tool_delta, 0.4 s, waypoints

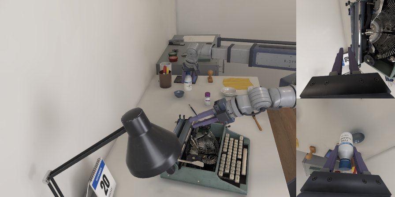R 179 628 1422, -8 90 43, -98 0 -20, 43. L 127 530 822, -82 49 30, 46 87 -17, 15. Camera 727, -4 45 89, 100 8 0

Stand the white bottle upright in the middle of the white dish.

R532371484524500551492 L500500500500500500500
